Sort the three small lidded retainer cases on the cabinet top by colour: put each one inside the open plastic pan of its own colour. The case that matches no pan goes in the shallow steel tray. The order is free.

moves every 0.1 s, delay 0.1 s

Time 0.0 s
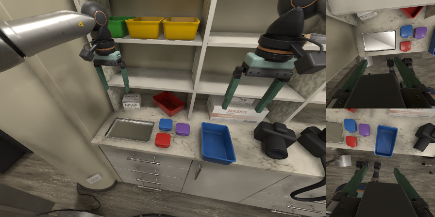C542 R556555314500600500599500484080e604509263 L454566355500600500599500483080e409519300

hold
L503502497498497498500
L508505494495493495500
L513509490492489491500
L517511487490486489500
L520513485488483487500
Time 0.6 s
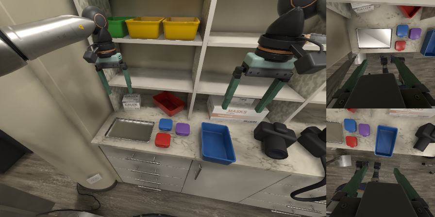C542 R556555314500600500599500484080e603509263 L458569352510599492599490496080e408521301

L524513485486481486500
L525513485485480485500
L526512485484479485500
L525511487484479485500
L526511488483480486500e489516497
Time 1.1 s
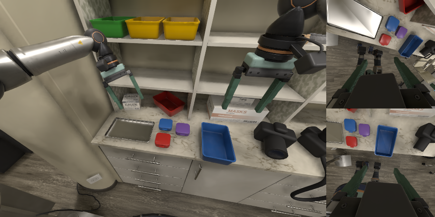C542 R556555314500600500599500484080e604509263 L471576343541588475588470537080e403530301

L525510490483480486500e490514497
L524509493483480487500
L523509495482480487500
L522508496481480487500
L520507497481480487500
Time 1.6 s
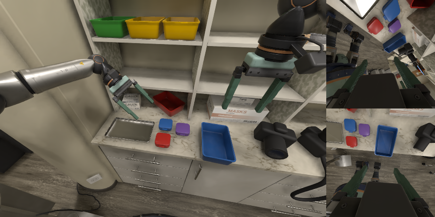C542 R556555314500600500599500484080e604509263 L484581339570565470559471576080e398538300

L518507498482481486500
L516507499482481486500
L513505499481481487500
L511504500481481487500
L508504501481481487500
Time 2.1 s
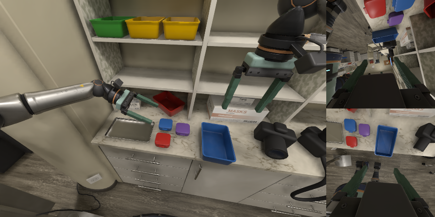C542 R556555314500600500599500484080e603509263 L493584338591536482522493597080e392549296

L505505503481481489500
L503505504480480490500e488509486
L501505505480480491500
L500506506479480493500
L499506507479480495500
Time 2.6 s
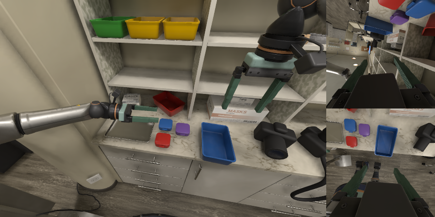C542 R556555314500600500599500484080e603509263 L495587340598516508488529595080e386556289

L500506507479480496500
L500506506478481497500
L501506506477481497500
L501506506477481498500
L501505506477482498500
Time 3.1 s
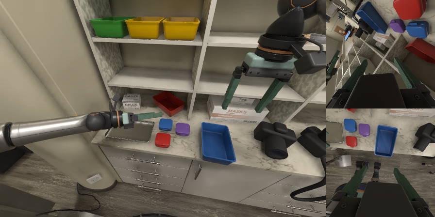C542 R556555314500600500599500484080e604509263 L495590343591519536461565565080e382558284

L500504506477483498500
L500504505475483498500
L500504503475483499500
L500505503476484499500e506493509
L499505502475484498500e508493510
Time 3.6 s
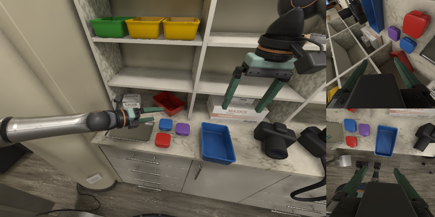C542 R556555314500600500599500484080e603509263 L495592346578538550450585515080e384554287

L498504502474485498500e508492510
L498504502474486499500e508488511
L497504501474486500500
L496504500474486500500
L494503499474486499500
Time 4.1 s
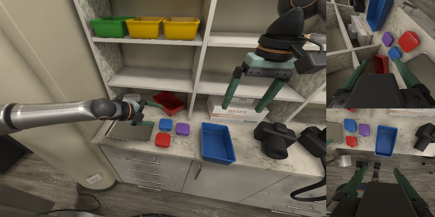C542 R556555314500600500599500484080e603509263 L494594347565560546455579460080e388549292

L493502498473487499500
L493501497473488499500
L493500496472490499500
L493499495472490498500
L493498495473491497500
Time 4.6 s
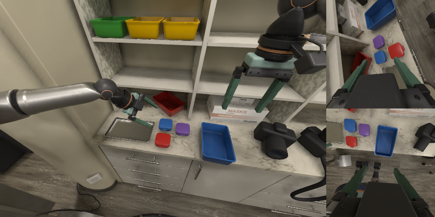C542 R556555314500600500599500484080e603509263 L490595346558578524469548418080e392545296

L493497496474493497500e507499506
L494496496476494497500e507500506
L495495497480495497500e506500505
L496497498485496498500
L497498499489498499500
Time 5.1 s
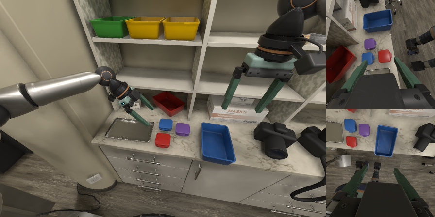C542 R556556314500600500599500484080e604509263 L487594344560580496482509402080e396545299

L498499499493499500500
L499500500497499500500
hold
hold
hold
R500504500e500505500 L500505500e500504500
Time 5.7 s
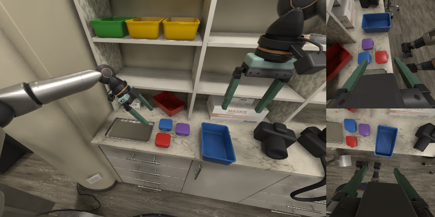C542 R556556314500600500599500484080e604509263 L486593343561579490484500401080e397546300

R500511500e500511500 L500511500e500511500
R500518500e500518500 L500518500e500517500
R500523500e501521500 L500523500e500521500
R500525500e501522500 L500524500e500522500
R500524500e501522500 L500523500e500522500
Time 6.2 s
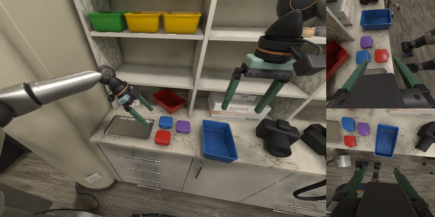C542 R556556314500600500599500484080e604509263 L486594343561579490484500401080e397546300

R500521500e500521500 L500522500e500521500
R500520500e500521500 L500521500e500521500
R500519500e500520500 L500519500e500521500
R500520500e500520500 L500519500e500520500
R500520500e500520500 L500520500e500519500
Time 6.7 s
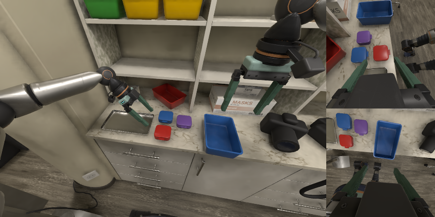C542 R556557314500600500599500484080e604510263 L486595343561579490484500401080e397546300

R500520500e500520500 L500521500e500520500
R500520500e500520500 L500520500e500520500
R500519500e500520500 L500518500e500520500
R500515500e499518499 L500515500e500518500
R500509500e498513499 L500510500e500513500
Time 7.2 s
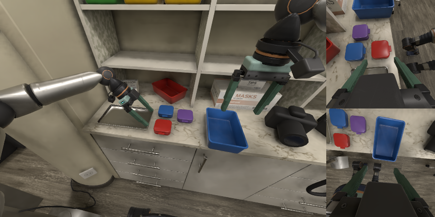C542 R556557314500600500599500484080e604510263 L486595343561579490484500401080e397546300

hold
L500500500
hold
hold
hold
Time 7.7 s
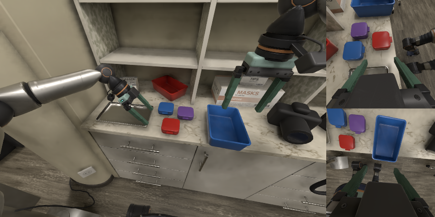C542 R556555314500600500599500484080e603509263 L486593343561579490484500401080e397545300

hold
L512495495500501500500
L525490491
L528492490500501500500
L525499492500501500500
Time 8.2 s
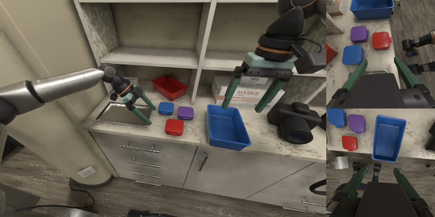C542 R556555314500600500599500484080e603509263 L491591341561579489483500401080e399544302

L518509495
L510517497
L505513498
hold
hold
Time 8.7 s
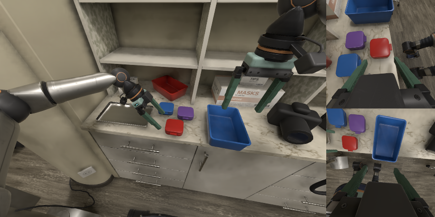C542 R556555314500600500599500484080e603509262 L500595338561579489482500402080e404546305

hold
L502501501e502497501
L506501500e504495502
L509505499e505500503
L510511499
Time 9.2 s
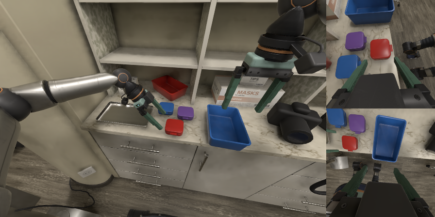C542 R556555314500600500599500484080e603509263 L501595339561579489482500402080e405545305

L511515499
L511517498
L511514498
L509512499
L506508499
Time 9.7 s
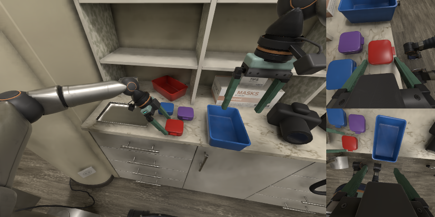C542 R556556314500600500599500484080e604509263 L507603337561579489482500402080e409549308

L504505499
hold
L500501500
L500500501500500500484
L500500500
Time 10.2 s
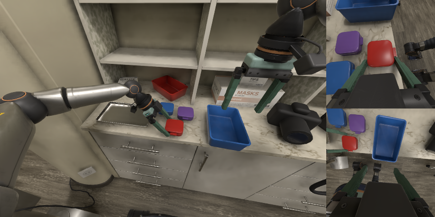C542 R556556314500600500599500484080e604509263 L509605337561579489482500402080e410550308

L500500500
hold
hold
hold
L498490497500499500500
L494480493500497499500
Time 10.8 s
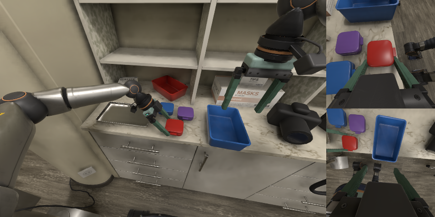C542 R556556314500600500599500484080e604509263 L509605337561579489482500402075e410550308

L489477493500493496500e477489487
L487479497500488493500e474492484
L493483518501486492500e483497489
L501485540502485491500e497501498
L505487551502484492500e507502505
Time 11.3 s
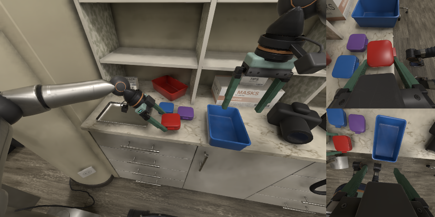C542 R556555314500600500599500484080e604509263 L504594338568573500498502400075e401545303

R500500500 L505488552503483492500e509502506
L504489550504483492500e508501505
L503490550504482493500e510500506
L503490549505482494500e511497506
L503491547505483494500e514494507
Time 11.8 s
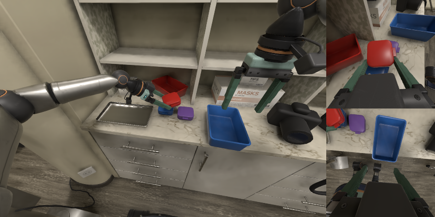C542 R556555314500600500599500484080e604509262 L507588365574562525529504404075e406547306

L503493540505486495500
L501496530504490497500
L500498516502494498500
hold
hold
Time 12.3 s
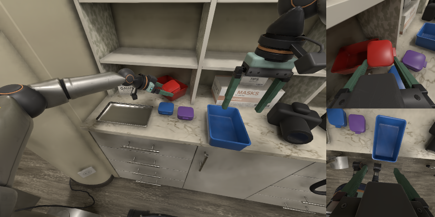C542 R556555314500600500599500484080e603509262 L508585383571554545550507413075e412545309

hold
L501500507501498500500
L502499514502495499500
L502501520502492499500
L502502523502491499500
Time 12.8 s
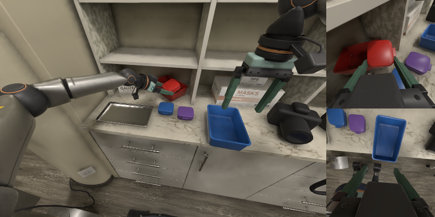C542 R556555314500600500599500484080e603509262 L509585386570553548553507416075e414545310

L501504525503490499500
L500506525502490500500e520492506
L500507520500492503500e521493506
L501507515499494505500
L502510512497495507500
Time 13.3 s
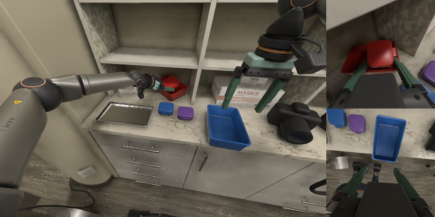C542 R556555314500600500599500484080e603509263 L510588398561552560566510425075e423542313

L504510512496496509500
L505512513495496510500
L504513514496496510500
L504515511496497509500
L504515507495499507500
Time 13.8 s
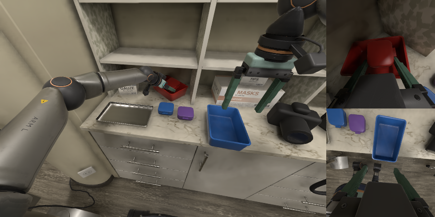C542 R556555314500600500599500484080e603509263 L512594405546565560570515430074e438544315

L503514504495500505500
L502512502495500504500
L502508501
L502505500498500501510
L500502500499500501500
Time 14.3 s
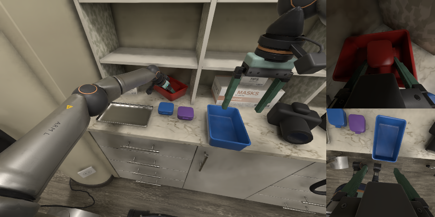C542 R556555314500600500599500484080e603509263 L513602407540574555569516429074e450549315

hold
L500500500
hold
hold
L496492495
L492486490
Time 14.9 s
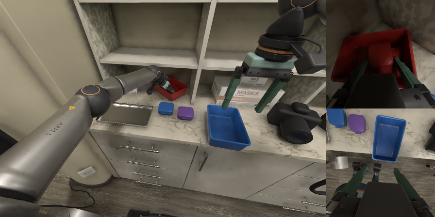C542 R556555314500600500599500484080e603509263 L513602407539574554569516429080e452549315

L491484490501500499500
L496488493502500497500e480485499
L500491498505500493500e480491498
L502492501508501488500
L502492501509502486500
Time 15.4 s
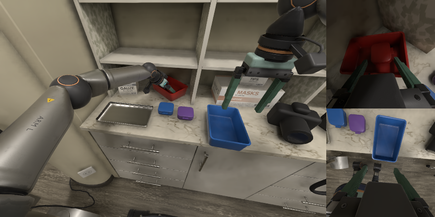C542 R556555314500600500599500484080e603509263 L511595404543570558569516430080e439542315

L502491498509503486500
L497487488507506488500
L489486478503508492500
L483485470499510498500
L482488465496511504500
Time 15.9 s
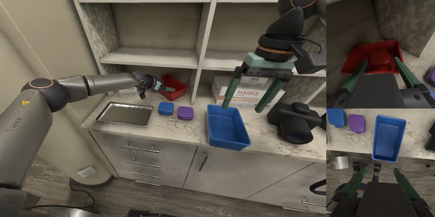C542 R556555314500600500599500484080e604509262 L509589399561550561567509426080e423543313

L483493465494514507500
L487500469492516508500e484501493
L493507476492518508500
L498509482494518508500
L497510483494518508500
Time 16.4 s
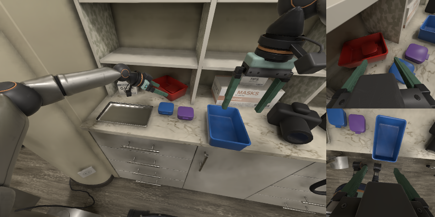C542 R556555314500600500599500484080e604509263 L501586384567562539545508411080e411543308

L496507484494517509500
L495506484495516510500
L495507484496516511500
L494508486496516511500
L495509488497515511500
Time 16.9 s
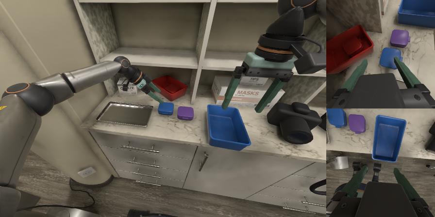C542 R556555314500600500599500484080e603509263 L498591375563577512514504401080e417545311

L496510491498515511500
L496510493498515511500
L497508495499512509500
L498506497500508507500
L499503499500504504500
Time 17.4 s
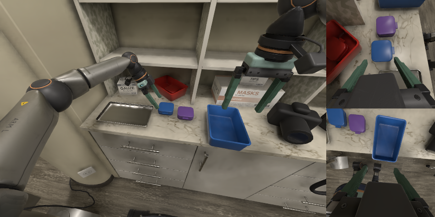C542 R556555314500600500599500484080e603509262 L496596370548587494486500401080e428544314

hold
hold
hold
L503504499
L505508499501499500500e499501500
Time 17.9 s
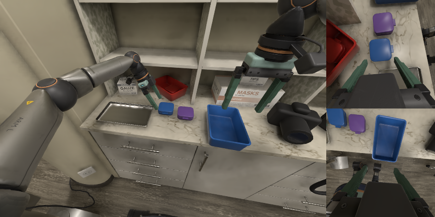C542 R556555314500600500599500484080e603509263 L496597370545589492483500402080e430544314

L507513499e501501500
L508516499500499500500
L508516498
L507513499
L505509499
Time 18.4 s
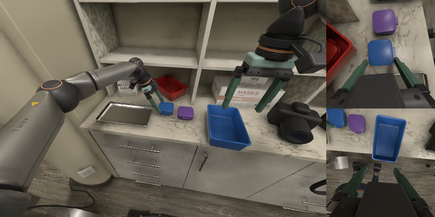C542 R556555314500600500599500484080e603509262 L500603369545589493484500401080e431546314

L503505500
hold
L500501500
L500501500500500500484
hold
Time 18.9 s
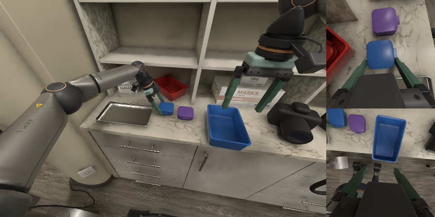C542 R556555314500600500599500484080e603509263 L501606369545589493484500401080e432547315

hold
hold
hold
hold
L500489498
L502477496
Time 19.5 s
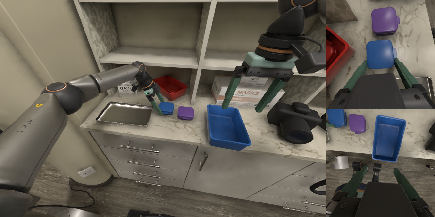C542 R556555314500600500599500484080e603509262 L501605368545589493484500401074e432547315

L508473492500500499500
L516476487499501498500
L528480484
L539484483500501499500e517490501
L545487482e523489501
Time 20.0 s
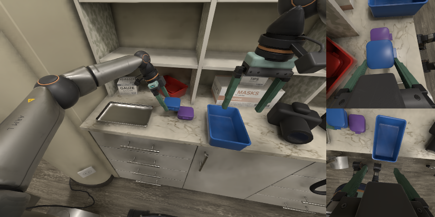C542 R556555314500600500599500484080e603509263 L510593362546588492483500401074e433542314

L545489483e527490500
L545491482500501499500
L546490481
L545490481
L545491483500500499500
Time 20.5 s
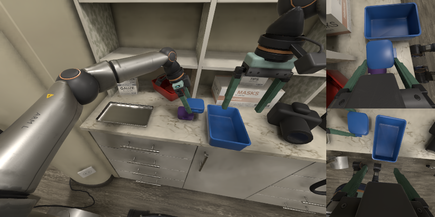C542 R556555314500600500599500484080e603509263 L537587351547588491482500402074e451537314

L546494486500501499500e540496491
L546497487500501499500
L537502489501501499500
L526507491
L513505495
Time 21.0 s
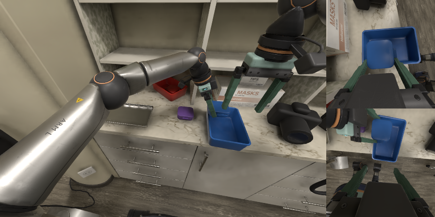C542 R556555314500600500599500484080e603509263 L557586344548587490480500402074e468537309

L505502498500500500500
hold
hold
L504505496500501501500
L508512491
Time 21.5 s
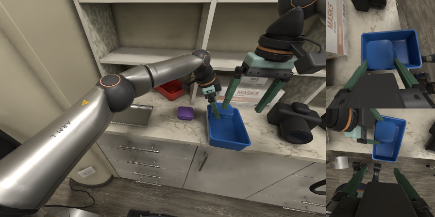C542 R556555314500600500599500484080e604509263 L559587343548587490480500402074e471538308

L510519487500501501500
L507522486501501502500
L505523486
L503523489500501501500
L501519493e500505501
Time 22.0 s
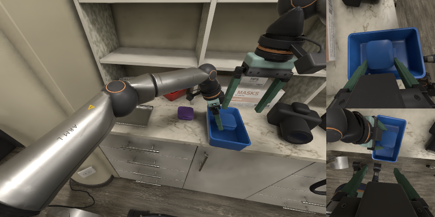C542 R556555314500600500599500484080e603509263 L563598336545589490478500402074e473542308

L501516495500500501500
L500511497
L500508499500500500510
hold
hold
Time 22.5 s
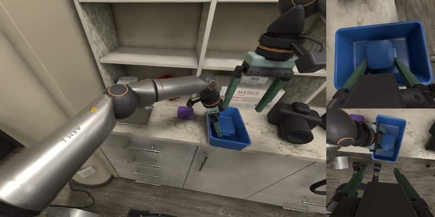C542 R556555314500600500599500484080e603509262 L564604334544589490478500403080e473544308

hold
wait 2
L495491501
L491481502
L490477503
L493479503
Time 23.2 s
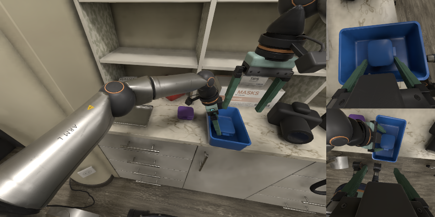C542 R556555314500600500599500484080e603509262 L562600335545589490478500403080e470542309

L500483507499500498500
L508488511499500496500
L509490513499499495500
L504489513499499495500
L489486510500498497500
